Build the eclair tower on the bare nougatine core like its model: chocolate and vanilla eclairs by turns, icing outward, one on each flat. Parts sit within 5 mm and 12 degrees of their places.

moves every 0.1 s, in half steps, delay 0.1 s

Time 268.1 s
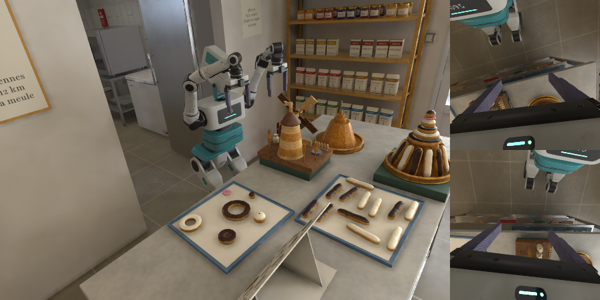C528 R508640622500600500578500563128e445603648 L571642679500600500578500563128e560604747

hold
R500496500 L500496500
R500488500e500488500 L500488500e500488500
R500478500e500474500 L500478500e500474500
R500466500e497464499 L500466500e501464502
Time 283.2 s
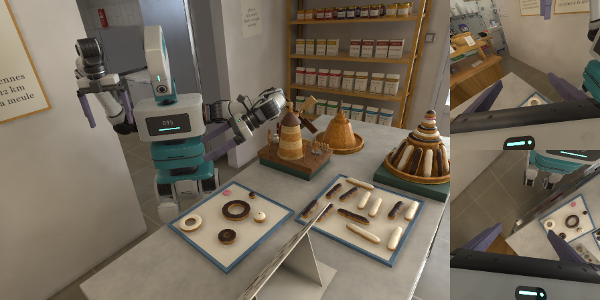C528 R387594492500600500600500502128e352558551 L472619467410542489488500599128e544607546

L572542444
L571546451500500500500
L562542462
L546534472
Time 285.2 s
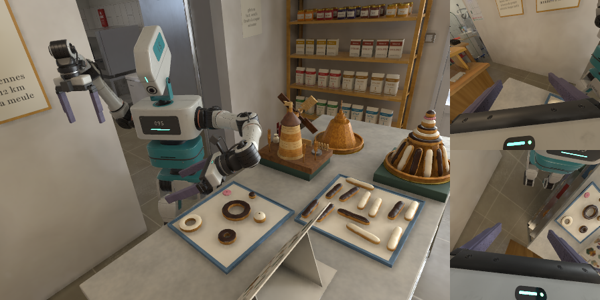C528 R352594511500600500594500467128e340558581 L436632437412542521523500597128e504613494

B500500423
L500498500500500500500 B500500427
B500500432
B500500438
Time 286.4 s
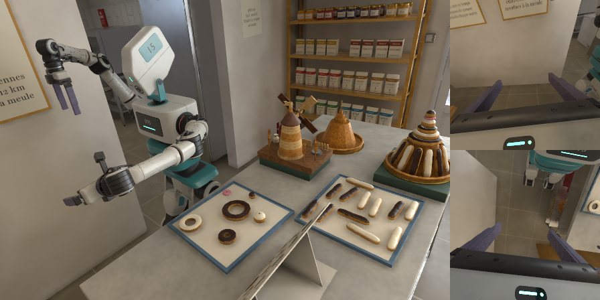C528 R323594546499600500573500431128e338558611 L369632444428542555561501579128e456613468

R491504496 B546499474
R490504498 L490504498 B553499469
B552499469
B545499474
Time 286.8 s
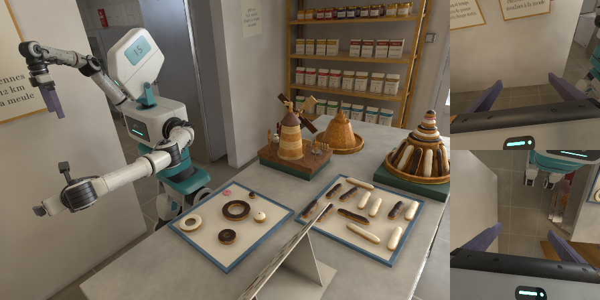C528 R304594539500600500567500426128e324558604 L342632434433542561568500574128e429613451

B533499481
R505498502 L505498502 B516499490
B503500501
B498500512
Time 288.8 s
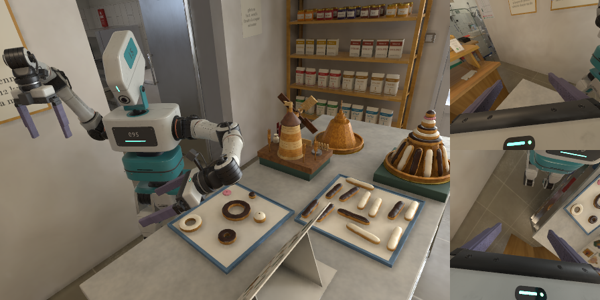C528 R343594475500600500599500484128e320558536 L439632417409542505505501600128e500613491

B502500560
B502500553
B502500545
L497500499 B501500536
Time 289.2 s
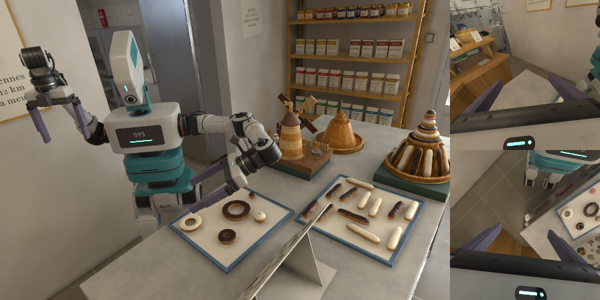C528 R361594466500600500600500502128e327558524 L465632426410542488488501599128e512613509

R498500501 L497500499 B501500527
L496500500 B500500517
R496500500 L495500498500502500500 B500500507
L497500499
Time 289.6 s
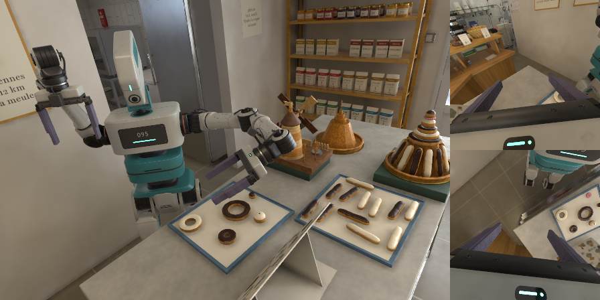C528 R368594464500600500600500509128e329558520 L475632431411542482481500598128e515613515

hold
hold
hold
L527494500502490499460
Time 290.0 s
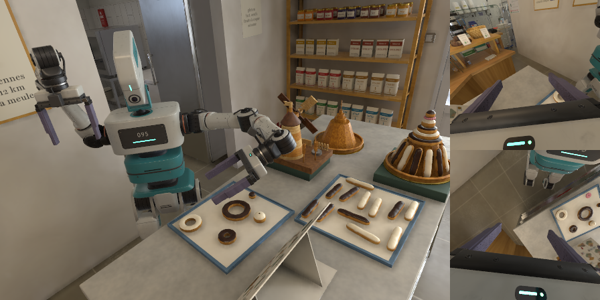C528 R368594464500600500600500509128e329558520 L475632431411542483481501598128e515613514

L556488501503478496460
L586484502502466495460
L604482502501458493500
L619480501503452492500
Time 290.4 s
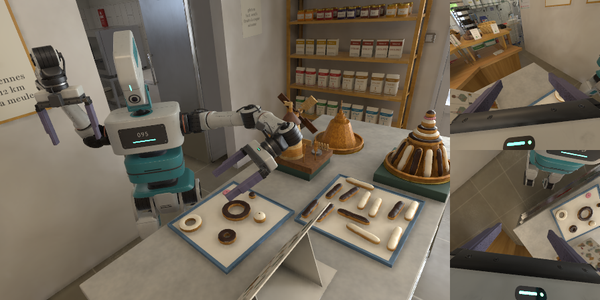C528 R368594464500600500600500509128e329558520 L489630431417545467463500593124e522612526

L630482500505448493460
L633484498507446492460e521486559
L635484497507444492460
L634486495509442491460
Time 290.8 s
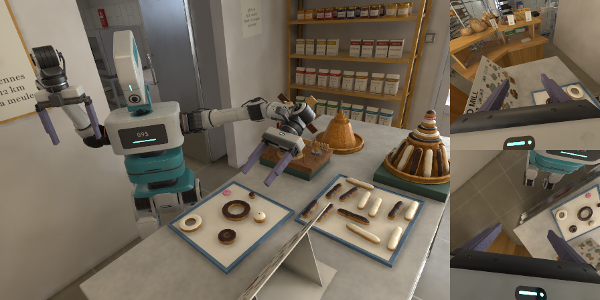C528 R368594464500600500600500509128e329558520 L517626431438551440430500571068e527609538

L636492494510442493500
L636498490513442494500
L635504488513440494500
L630512486513438496500
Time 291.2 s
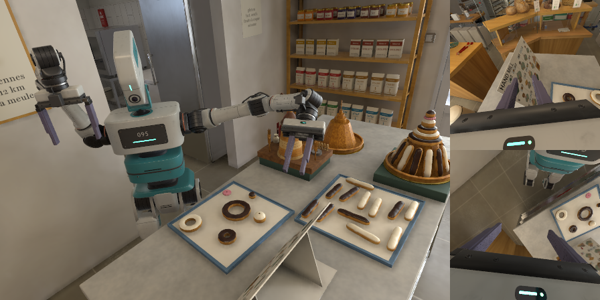C528 R368594464500600500600500509128e329558520 L547624429471559425406499535039e527607540

L628524487513436496500
L622540488510436497500
L617556493506438499500
L606576505500444500500
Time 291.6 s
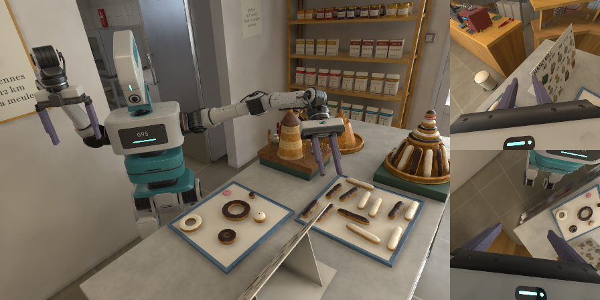C528 R368594464500600500600500509128e329558520 L574631427508566425401499488039e525606536

L593592516494450496500e523546529
L578602526488458495500e529558548
L565604532485466492500e526558556
L553606534484474490500e521558555
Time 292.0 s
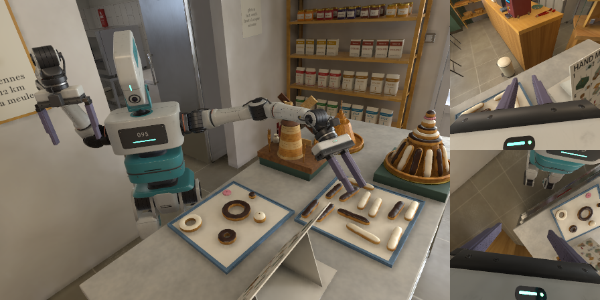C528 R368594464500600500600500509128e329558520 L593651431536561429411500455039e531617544

L546602533483478488500
L539592523485484492500
L529578512488490495500
L521562503493494495500
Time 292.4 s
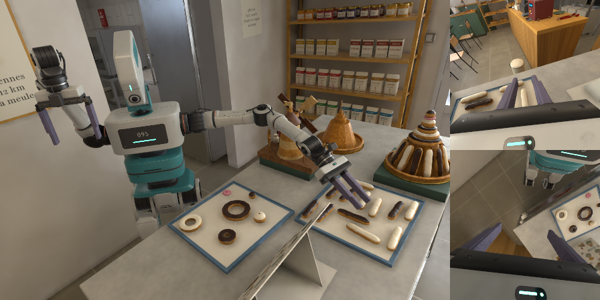C528 R368594464500600500600500509128e329558520 L603672437550550429418500443039e532625549

L516546496
L509526496
hold
hold
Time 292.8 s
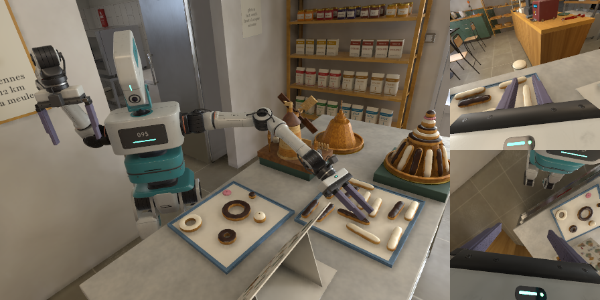C528 R368594464500600500600500509128e329558520 L605680436552547429419500441039e532626545

hold
hold
Re501500502 L504530503499498498500e499520498
L507558505e496532488
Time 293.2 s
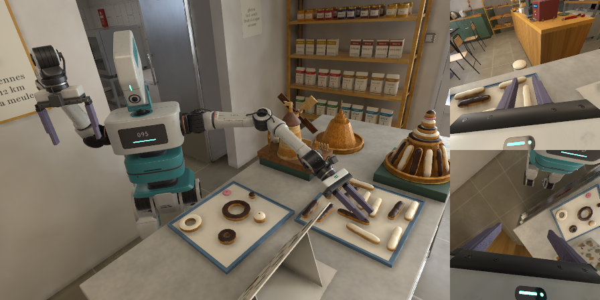C528 R368594464500600500600500509128e329558520 L605680436552547429419500441039e532628545

L507568505
L505556502
L503534501
L501510502
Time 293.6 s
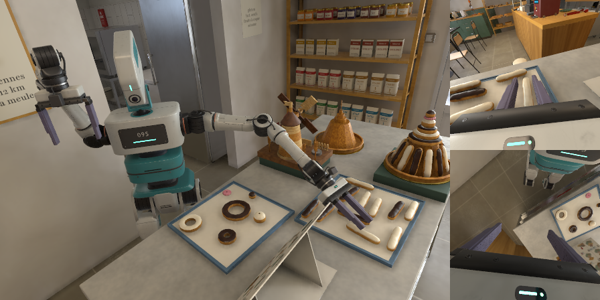C528 R368594464500600500600500509128e329558520 L607694437553547429420500440039e531634542

hold
hold
hold
L504518494500498500500
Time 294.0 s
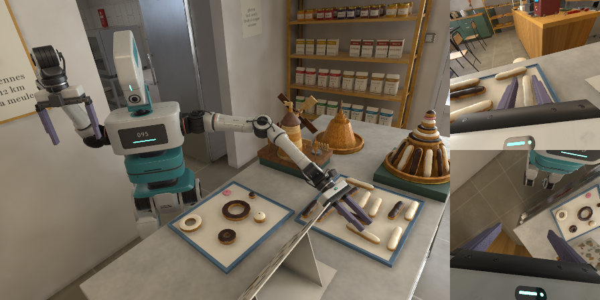C528 R368594464500600500600500509128e329558520 L607694438553547429420500440039e531634542

L506534490500496500496
L506538490
Re502500499 L506528495e487506464
L504518496e490498471
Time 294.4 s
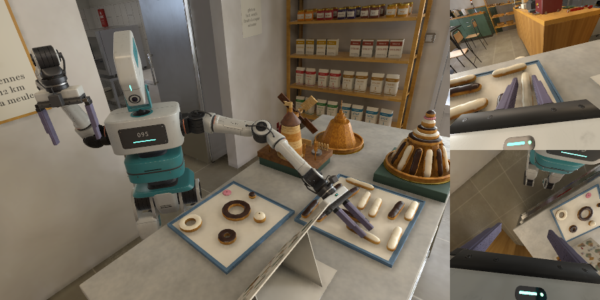C528 R368594464500600500600500509128e329558520 L608701436554547430421500439035e528638535

L503508496500500500496
L500508500
L501504502500500500496
hold
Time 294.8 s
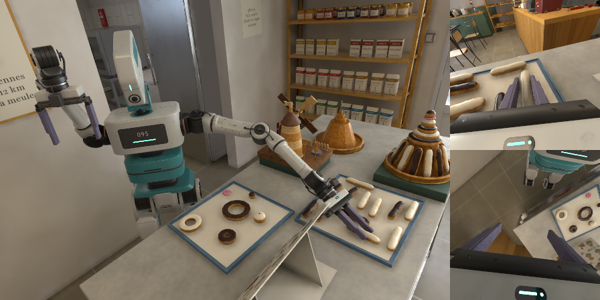C528 R368594464500600500600500509128e329558520 L608702435554547430420500439028e527638533

L501502502500500500496
hold
L500502500500500500496
hold
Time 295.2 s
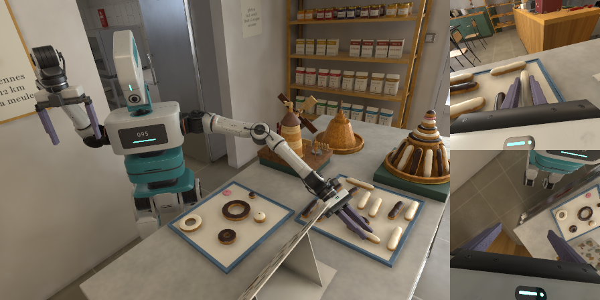C528 R368594464500600500600500509128e329558520 L608702435554546429420500439026e527638533

L500502500500500500496
hold
hold
L498484501503500501496
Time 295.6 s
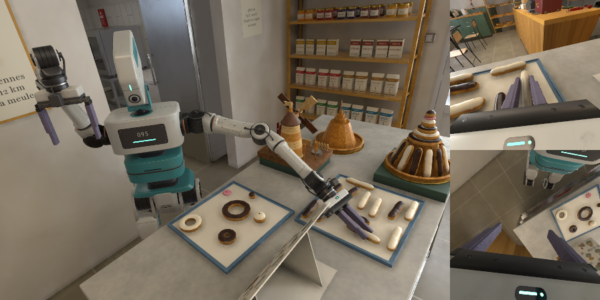C528 R368594464500600500600500509128e329558520 L608702435554546429420500439025e527638534

L498462501
L495436498
L487420496e513464540
L470402490e522472556
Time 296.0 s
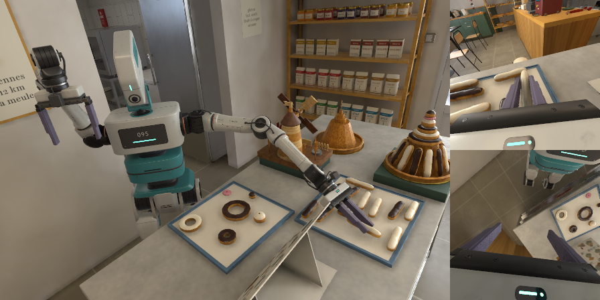C528 R368594464500600500600500509128e329558520 L607690435554547430421500439024e530630539

L459384485
L448376481497500499500
L443382480
L437386478
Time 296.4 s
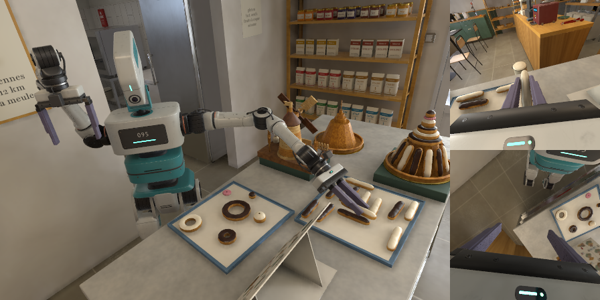C528 R368594464500600500600500509128e330558520 L596665432554547430421500439024e532625548

L433390478
L426394477499500498500
L420400475
L413408474
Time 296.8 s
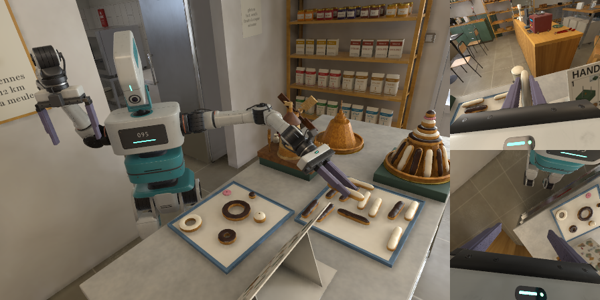C528 R368594464500600500600500509128e330558520 L580642427554546430421500439024e532621548

L405414476498498501500e490466471
L396424476e487464471
L389436475e484462463
L385450475500498500500
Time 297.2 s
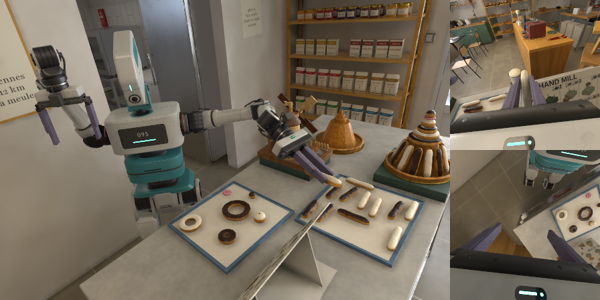C528 R368594464500600500600500509128e329558520 L558625422555546430421500438024e529613541

L380460475
L376472475
L374478476e463462445
L373486474e457460441
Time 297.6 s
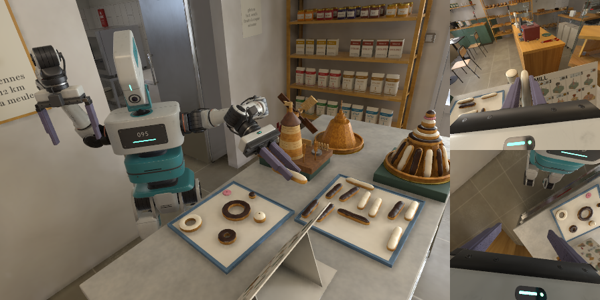C528 R368594464500600500600500509128e329558520 L531618417555545430422500438024e523606530

L371488475e451464437
L371494475e443466435
L371494475
L373494474503500501500
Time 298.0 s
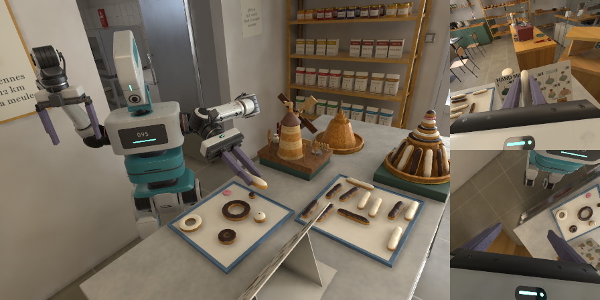C528 R368594464500600500600500509128e329558520 L503616411556545430422500437024e511598517

L372494473e417470437
L371494471500502500500e410468445
L373492470e405474449
L373492470
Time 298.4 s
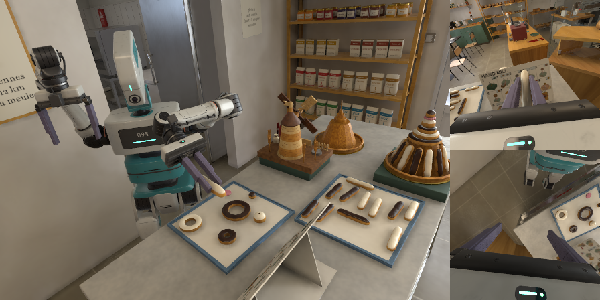C528 R368594464500600500600500509128e330558520 L475614405555546431422500438024e491592504

L373492470501502502500
L380494471501504502500
L391492474
L413492479
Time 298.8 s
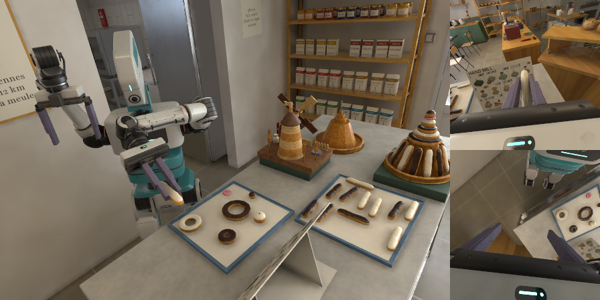C528 R368594464500600500600500509128e329558520 L448613399554548431421500438024e468592496

L434494484
L463496489
hold
L502500499500502500500
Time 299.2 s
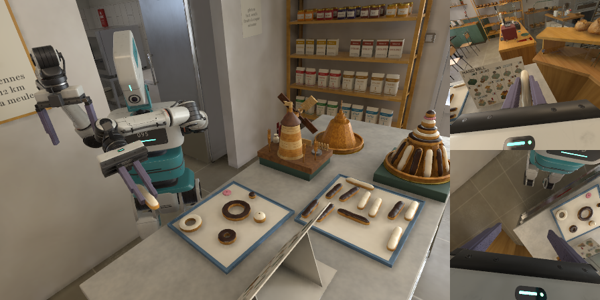C528 R368594464500600500600500509128e329558520 L439612397554547430421500439024e458593494

hold
B500500499
B499500494
B498500484
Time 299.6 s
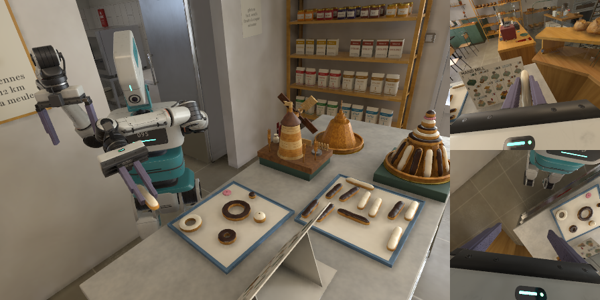C528 R367594464500600500600500508128e329558521 L438612397553547429420500440024e458593494

B497500472
R496500502 L496498502 B495500461
L496498500 B494500452
B493500443
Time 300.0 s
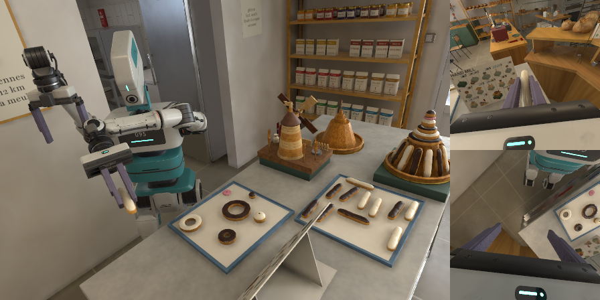C528 R355594470500600500600500497128e324558530 L419612395545547424414500449024e448593490

L498500501 B492501435
R498500501 B491501429
L498500501 B491501425
B491500423
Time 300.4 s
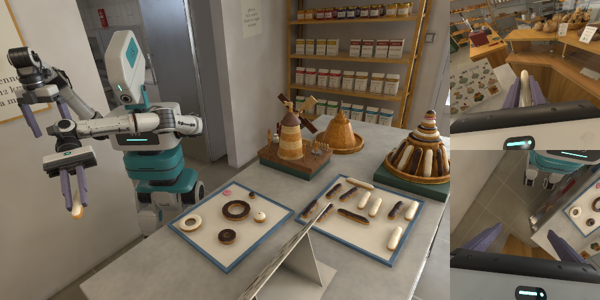C528 R335594484500600500597500476128e317558550 L381612398528547416405500468024e430593484

B491501422
B491501423
B491501426
L500498500498502501500 B491500431
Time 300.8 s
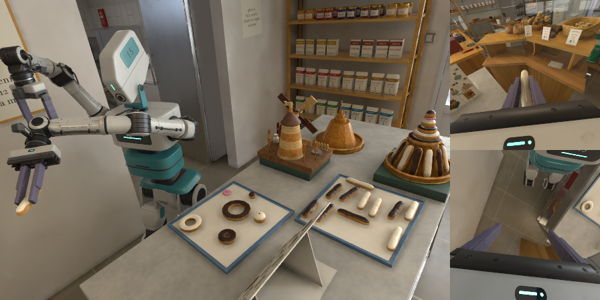C528 R317594505500600500589500454128e314558573 L341612410508547412400500491024e409593482

B492500437
B493500445
L504500498 B494500454
R501500497 B496500464
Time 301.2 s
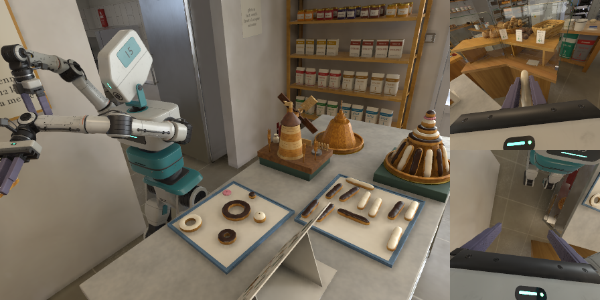C528 R306594522500600500580500440128e316558590 L314612425492547412400500509024e394593484

B497500474
R501500497 B498500486
L504500498 B497500496
B490500503
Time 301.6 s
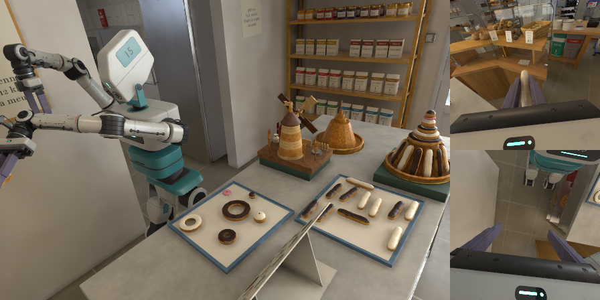C528 R304594528500600500577500436128e317558595 L308612430487547412401500514024e390592485

R502500499 L504500498 B477500507
L504496503500498500500 B464500511
B453500514
B445499516
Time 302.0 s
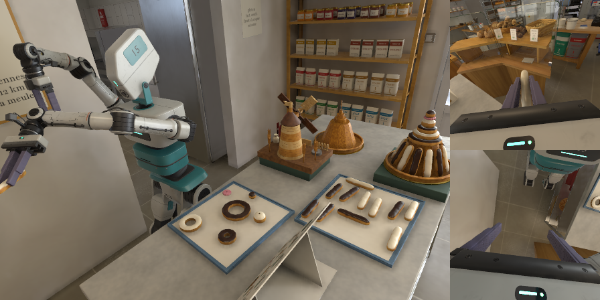C528 R315594535500600500578500438128e326558603 L322612438491547412401500510024e402593496

L501500502 B439499517
B437499518
B437499518
B441499517
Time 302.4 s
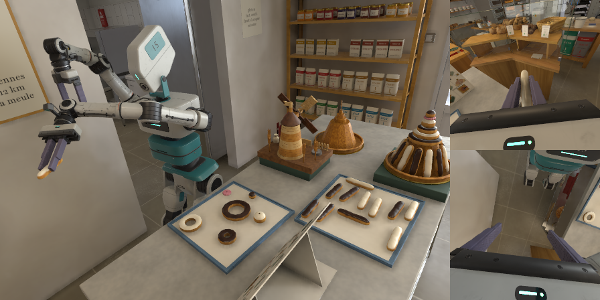C528 R335594552500600500582500442128e342558620 L347612455496547412400500505024e424593517

B447499515
B455500513
B466500510
B478500506
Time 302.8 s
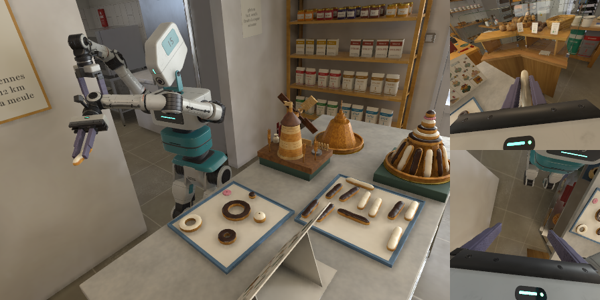C528 R349594566499600500584500446128e353558634 L365612469499547412400500501024e439593534

B491500503
B499500504
B501500511
B500500520
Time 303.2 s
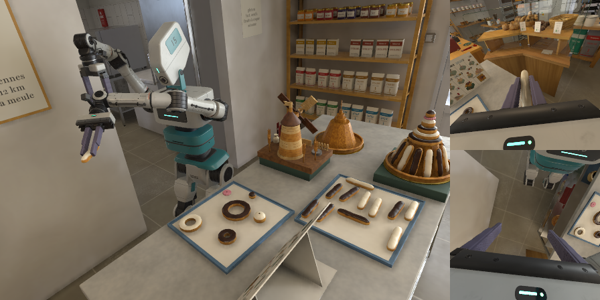C528 R351595566500600500585500447128e354558634 L369612469501547412400500499024e442593536

R504498500 L504498500 B500500529
B500500537
B500500544
L502500499 B499500551
